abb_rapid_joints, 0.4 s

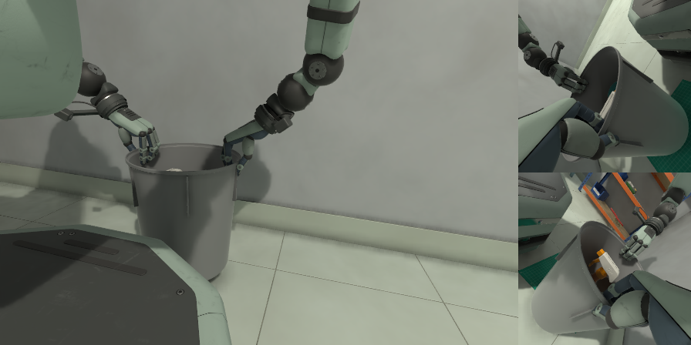R joints 118 13 4 96 -34 -25 -85, 468 -108 285, -1 7 -100, 0 100 7, 0, tips 13 37 103, 18 45 106, 4 48 105, -10 51 101. L joints 121 12 -1 104 -38 -13 -95, 464 116 285, 16 -8 -98, 2 100 -7, 0, tips 14 -33 104, 18 -42 105, 3 -43 106, -10 -45 102. Torso joints 153. Camera -38 -274 457, 93 21 -31, 24 -97 6
T_ROB_R: MoveAbsJ [118.2,13.1,4.3,96.1,-34.1,-25.0,-85.3], vmax, fine, tool0;
T_ROB_R: g_MoveTo 0.0;
T_ROB_R: Set_thumb [13.3,37.0,103.1];
T_ROB_R: Set_index [17.9,44.9,106.0];
T_ROB_R: Set_middle [3.5,48.0,104.5];
T_ROB_R: Set_ring [-10.1,50.9,101.3];
T_ROB_L: MoveAbsJ [121.2,11.9,-0.8,104.4,-37.9,-13.1,-95.0], vmax, fine, tool0;
T_ROB_L: g_MoveTo 0.0;
T_ROB_L: Set_thumb [14.2,-32.7,103.6];
T_ROB_L: Set_index [17.8,-41.9,105.4];
T_ROB_L: Set_middle [3.0,-42.7,105.7];
T_ROB_L: Set_ring [-10.2,-45.5,102.3];
Set_torso [153.3];

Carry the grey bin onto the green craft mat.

T_ROB_R: MoveAbsJ [117.3,5.4,10.9,99.4,-29.8,-15.8,-81.1], vmax, fine, tool0;
T_ROB_R: Set_thumb [23.1,80.1,64.0];
T_ROB_R: Set_index [13.9,9.0,80.0];
T_ROB_R: Set_middle [4.2,32.3,95.8];
T_ROB_R: Set_ring [-10.1,43.9,99.3];
T_ROB_L: MoveAbsJ [121.4,19.7,-9.4,105.4,-41.6,-18.0,-103.4], vmax, fine, tool0;
T_ROB_L: Set_thumb [21.6,-78.8,63.6];
T_ROB_L: Set_index [13.4,-9.2,81.5];
T_ROB_L: Set_middle [5.7,-24.1,93.5];
T_ROB_L: Set_ring [-9.7,-36.2,97.5];
